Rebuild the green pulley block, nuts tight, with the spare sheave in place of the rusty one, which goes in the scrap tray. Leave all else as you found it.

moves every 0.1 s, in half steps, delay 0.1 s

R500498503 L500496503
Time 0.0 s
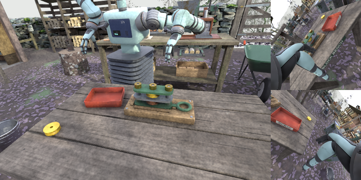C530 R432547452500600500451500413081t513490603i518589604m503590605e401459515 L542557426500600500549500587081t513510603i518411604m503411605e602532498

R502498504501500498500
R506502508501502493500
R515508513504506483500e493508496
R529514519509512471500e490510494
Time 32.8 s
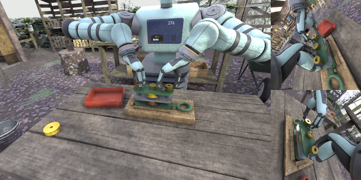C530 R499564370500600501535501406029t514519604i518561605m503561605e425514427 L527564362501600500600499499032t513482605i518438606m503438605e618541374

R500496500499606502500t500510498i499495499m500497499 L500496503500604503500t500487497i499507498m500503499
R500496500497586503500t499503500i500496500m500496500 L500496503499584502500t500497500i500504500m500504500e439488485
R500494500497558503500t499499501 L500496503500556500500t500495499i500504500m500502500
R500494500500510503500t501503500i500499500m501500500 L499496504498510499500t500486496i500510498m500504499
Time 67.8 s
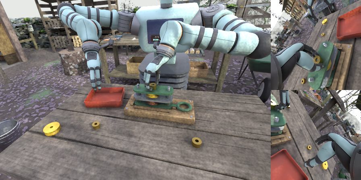C530 R461559367500600500512500401072t512497604i518581605m503582605e414498449 L513564366501600500580499561029t514481604i518440605m504439605e603533369

L503498500500610503500t499501500m500499500
L500498500500608503500
L500496500502608501500t499498500i500501500m500501500e453508497
L502496501500608500500m499500500
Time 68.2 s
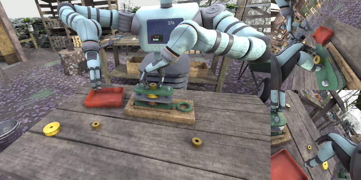C530 R461559367500600500512500401072t512497604i518581605m503582605e414498449 L513564366501600500598499482031t513482604i518439605m504439605e605537370

L502496504500608500500t501490498i500506499m500502500
L500494503500590503500t500497500i500503500m500503500
L502496501500564503500t500497500i500504500m500504500
L503496503498520499500t499503501i500498501m500504501
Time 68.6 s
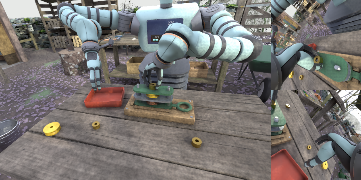C530 R461559367500600500512500401072t512497604i518581605m503582605e414498449 L513564365500600500557501418024t514478604i518442605m504440605e591535369

L503496503498472499500t500494499i500504499m500501500
L503498503500432500500t501483495i500510497m500503498
L503498503500406500500t502476492i499515495m500505497
L503496503500394500500t503476491i499515495m500506497e567518507
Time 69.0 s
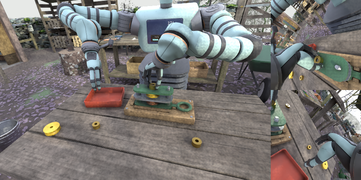C530 R461559367500600500512500401072t512497604i518581605m503582605e414498449 L513564365500600500568500427022t513478604i518443605m504443605e594535369

L500496503500392500500i499515495
L499496502499392502500
L499496502499392502500t503478492e521486500
L499496502502390501500t503480493i499514496m500505499
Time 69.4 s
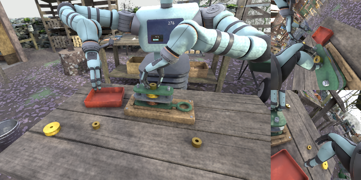C530 R461558367500600500512500401072t512497604i518581605m503582605e414498449 L513564366501600500600499500020t512476604i518443605m503444604e607535370

L500496500502390501500
L500496500500390500500t503482494i499512496m500504499
L498496499500390500500t503484495i499512497m501503499
L500496500500390500500t503486495i499510497
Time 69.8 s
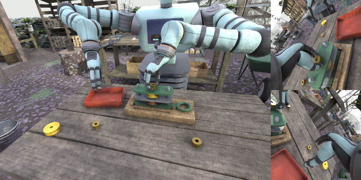C530 R461559367500600500512500401072t512497604i518581605m503582605e414498449 L513564366500600501567499574020t513476604i518443605m503444604e601529368

L501496498498392499500i499509497m501502499
L501496498498410499500t503487496
L501496498498434499500t502488497i499507498
L503496500498480499500t501495499i500503500m500501500e479488503
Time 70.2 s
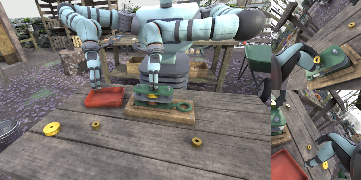C530 R461559367500600500512500401072t512497604i518581605m503582605e414498448 L512564366499600500496500600021t513477604i518444605m504444604e583514368

L503496500501526498500t500499500i500499500m500499500
L503496500503566500500t500501500i500499500m500499500
L503498503500594500500t500501500i500498500m500498500
L505498504500606500500t499501499i500497500m500497500
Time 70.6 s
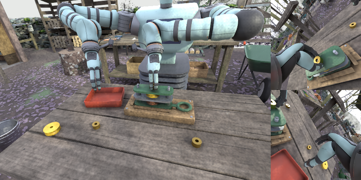C530 R461559367500600500512500401072t512497604i518581605m503582605e414498448 L512564365500600501510499600024t513479604i518443605m504443604e587518367

L504498501500610500500t499502499i500497500m500497500
L504498501499610502500t500502500
L503498503499610502500i500499500m500499500
L502498501502610501500t500502500e527530512
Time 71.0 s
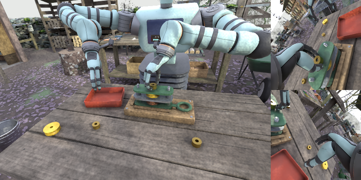C530 R461559367500600500512500401072t512497604i518581605m503582605e414498449 L513564366501600500579499561029t513481604i518440605m504440604e604533369

L500498500502610501500t500501500
L500496500502610501500m500499501
L502496501502610501500t500499501m500500501e453506497
L502496501502610501500t500499500m500499500
